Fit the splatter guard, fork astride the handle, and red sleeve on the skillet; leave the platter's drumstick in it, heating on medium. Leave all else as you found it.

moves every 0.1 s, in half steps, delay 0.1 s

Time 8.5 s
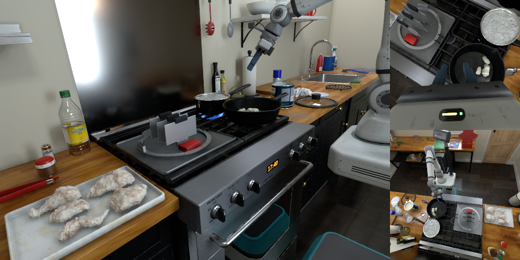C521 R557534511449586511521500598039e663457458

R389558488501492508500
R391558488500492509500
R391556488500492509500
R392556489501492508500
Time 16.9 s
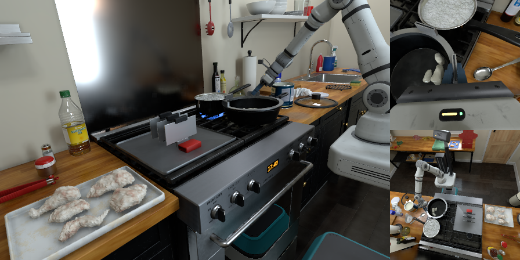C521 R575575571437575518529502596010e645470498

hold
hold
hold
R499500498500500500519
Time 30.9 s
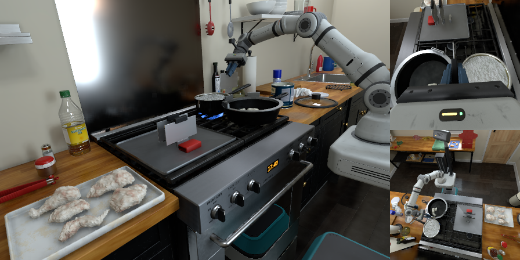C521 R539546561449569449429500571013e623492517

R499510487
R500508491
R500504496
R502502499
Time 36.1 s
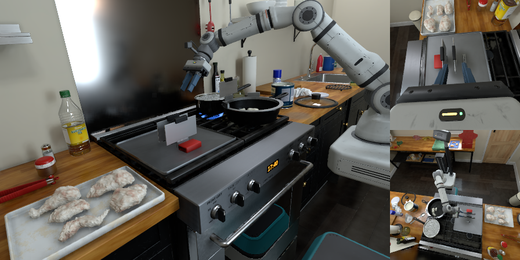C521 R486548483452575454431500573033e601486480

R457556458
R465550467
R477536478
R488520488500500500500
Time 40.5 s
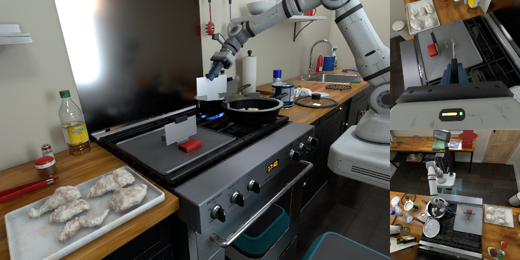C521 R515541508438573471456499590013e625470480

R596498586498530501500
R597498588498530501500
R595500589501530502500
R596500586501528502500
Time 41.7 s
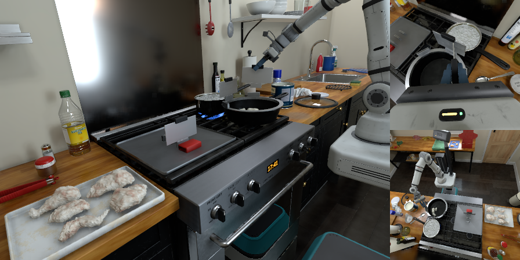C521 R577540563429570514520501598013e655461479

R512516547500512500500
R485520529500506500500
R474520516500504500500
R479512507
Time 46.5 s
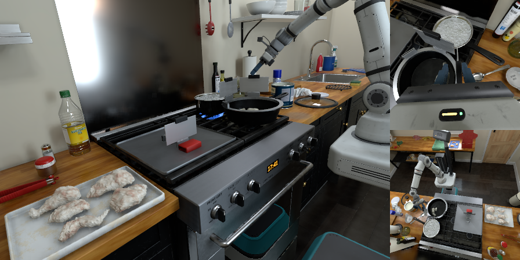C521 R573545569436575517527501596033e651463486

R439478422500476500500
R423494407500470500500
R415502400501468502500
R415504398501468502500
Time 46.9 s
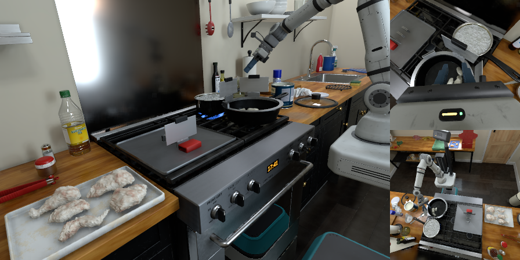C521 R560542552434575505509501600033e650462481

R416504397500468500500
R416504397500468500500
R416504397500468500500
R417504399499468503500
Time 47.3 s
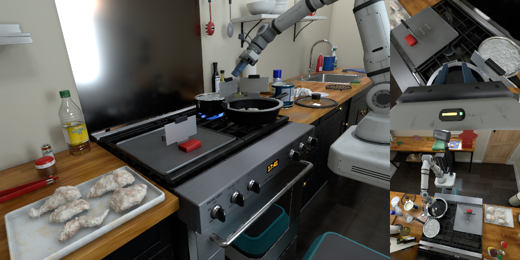C521 R542543530435575490485500599033e644463478

R417504399499468503500
R417504399500468500500
R415504400500468500500
R417504399500468500500
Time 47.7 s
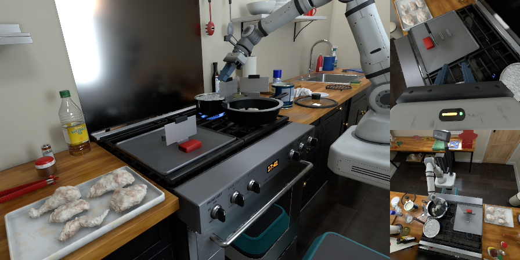C521 R524543508439575475463500593033e635465477

R419504398499470503500
R419504398499470503500
R421506402500470500500
R424512409500472500500
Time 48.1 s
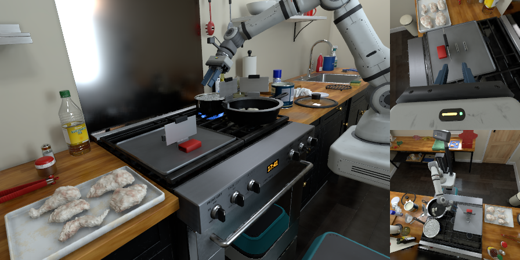C521 R506544487446575462442500582033e622471476

R431526419499478503500
R439540433499486503500
R449550446
R456556456
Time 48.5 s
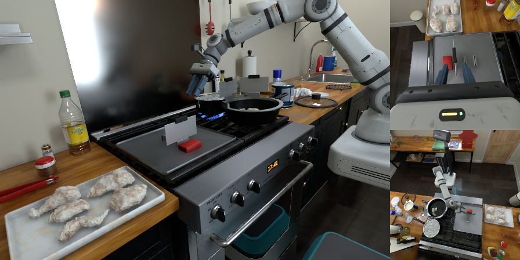C521 R492551471452575455431500573033e607479473

R465550467
R475536478500500500500
R486520489
hold
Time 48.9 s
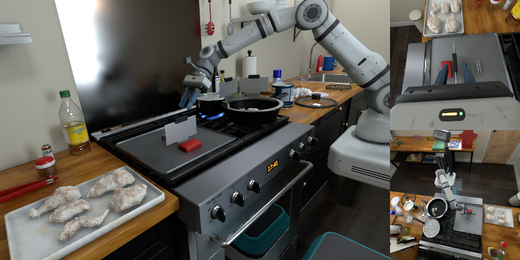C521 R485560464452575454431500573033e600485471

R499500498
hold
hold
R496508495500500500494
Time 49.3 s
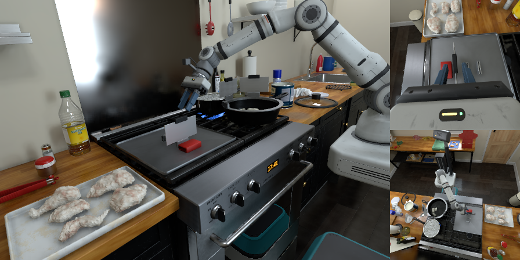C521 R485561464452575454431500573033e599486471

R491520491
R484534483
R479544479499500503500
R479544479
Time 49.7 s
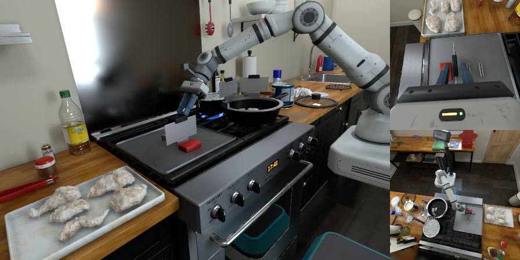C521 R483566461452575454431500573027e596488471

R483536481
R488522488
R493514494
hold
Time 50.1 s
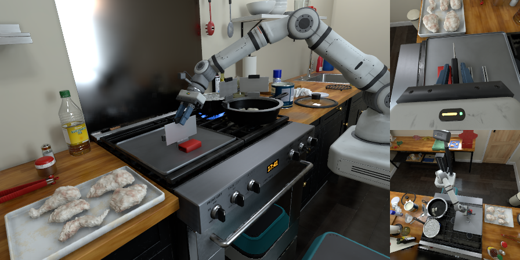C521 R479573458451574454431499573027e592493469

R499500498
R500498500500500500473
hold
hold
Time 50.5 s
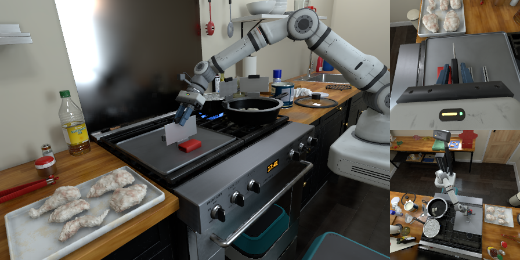C521 R479573458451574454431499573025e592493469

hold
hold
hold
hold
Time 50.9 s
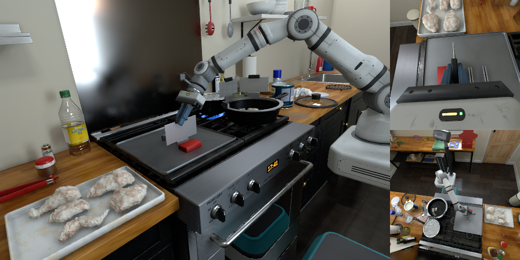C521 R479574458451574454431499573013e592493469

hold
R502490499
R502476499
R507454506
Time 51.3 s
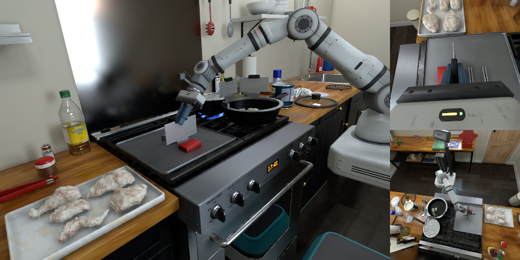C521 R479572458451574454431499573013e592493469

R517438514
R533422529
R545414541
R555412550500502500500
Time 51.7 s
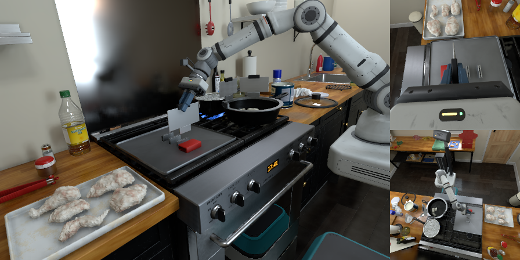C521 R484559462451574454432499573013e597487470

R558416555502504499500
R552432553502514495500
R541450547501524493500
R530470541502536490500
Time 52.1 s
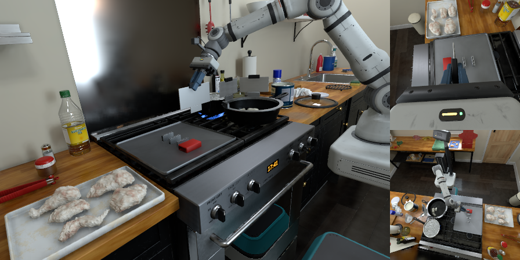C521 R495543473449575459437500578013e610477472

R523482540502544490500
R522488538501548488500
R521492537503550488500
R521492537503550488500
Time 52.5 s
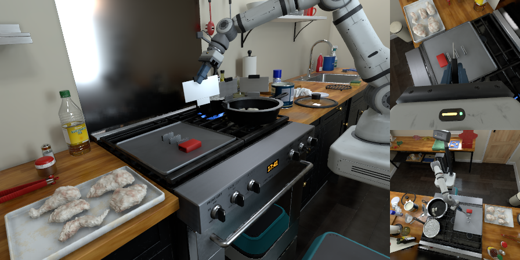C521 R500539482445580477465503594013e618471470

R521490537503550488500
R524490539503550488500
R524492539503550488500
R525494537503550492500
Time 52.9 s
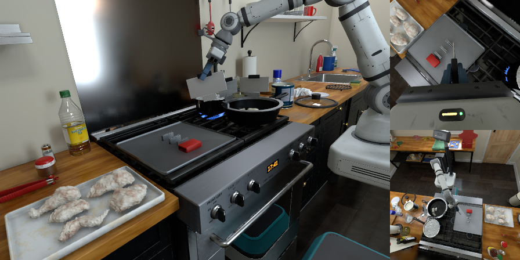C521 R505538490448585499501502600013e623468467

R527494536503550497500
R534498535504550500500
R535502535507550506500
R535504535509550509500
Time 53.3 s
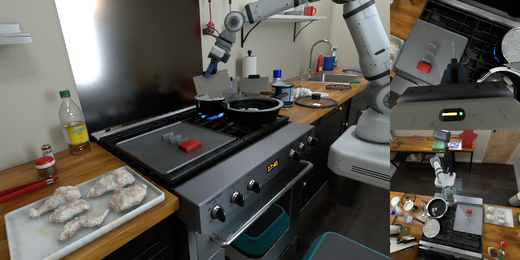C521 R510537497453587517533499594013e626467465

R537504534509550511500
R537504534510550513500
R540504535510550513500
R542504534509550511500
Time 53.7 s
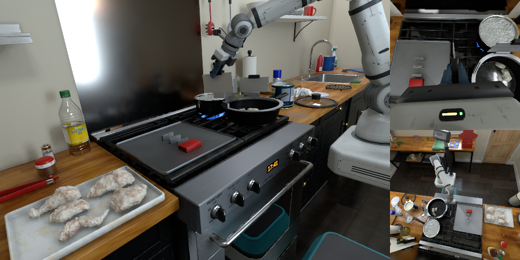C521 R519538506458580543568497573013e631464463

R541504532509550511500
R539504533509548511500
R538506536509544511500
R533512540509536509500
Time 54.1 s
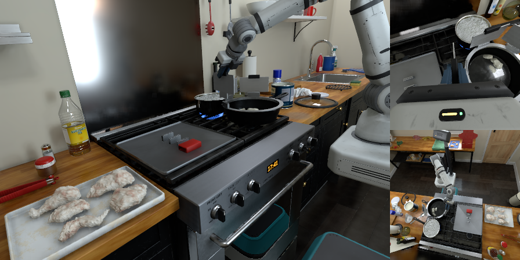C521 R528539513470573561589499545013e631464462

R529516544505524506500
R520518548503512503500
R512518547500506500500
R508516536
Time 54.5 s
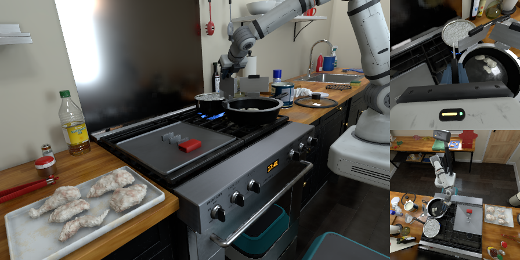C521 R533543522477570568595501531013e629465463

R505510522500500500500
R504504509
hold
R500498500
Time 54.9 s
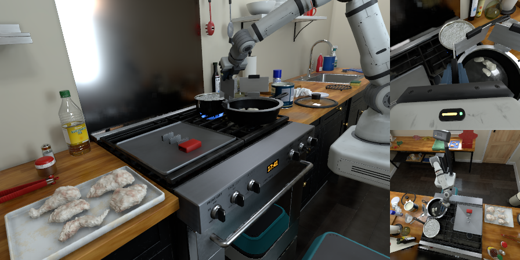C521 R534545527478570568595501530013e628466465

hold
hold
hold
R499504503
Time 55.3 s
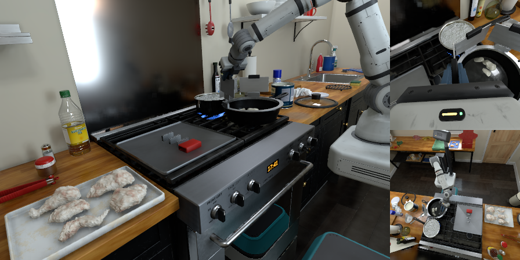C521 R534545527478570568595501530013e629465465

R496508506
R494512507
R494514507
R495512504
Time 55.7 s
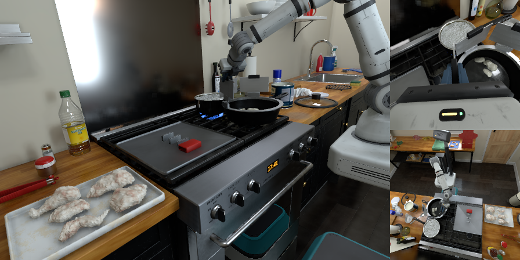C521 R533547528478570568595501530013e627466466

R496506502
R499502498
R501502497
R501504497
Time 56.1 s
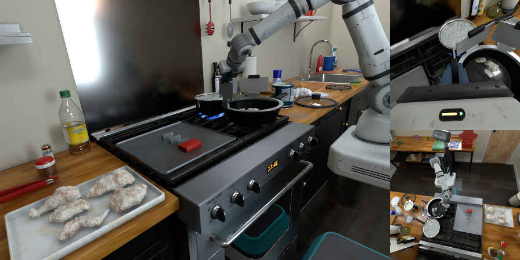C521 R532549528478570568595501530013e626467467

R501504497
R501504497
R501504497
hold
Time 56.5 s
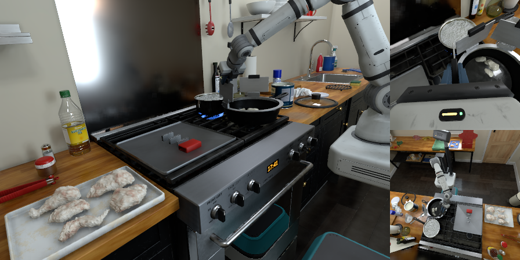C521 R532550528478570568595501530013e626467466

hold
hold
R501504502497500499500
R500508504495500498500
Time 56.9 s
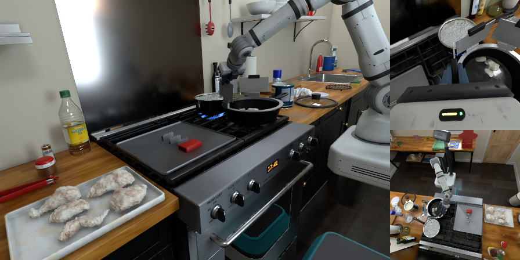C521 R532550528478570568595501530013e625467466

R498512505493500499500
R498514505493500499500
R500516504493500499500
R500514504495500498500
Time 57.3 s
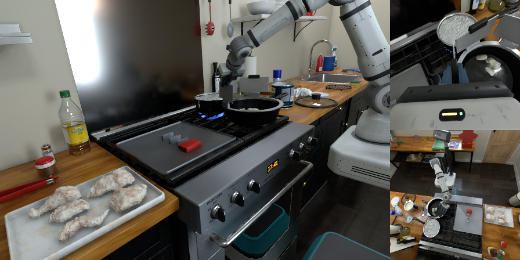C521 R532553529479574564595501530013e624468468

R499510503
R500506500
hold
hold
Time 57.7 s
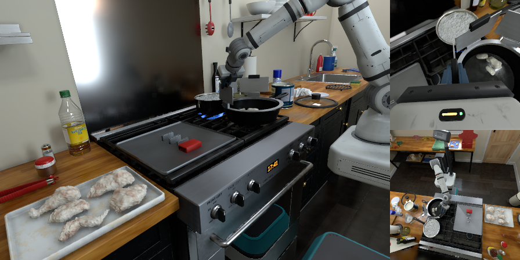C521 R532555529479575563595501530013e623468469

hold
R500502500497500499520
hold
R500502500500500500500
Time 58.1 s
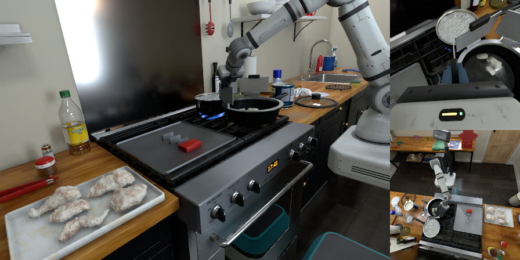C521 R532555529479575563595501530018e623468469

hold
hold
hold
R500496500
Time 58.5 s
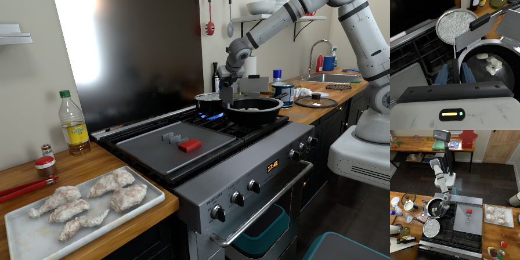C521 R532555529479575563595501530033e623469469

R501484497
R502470495
R501454487499496498500
R499444478497492499500
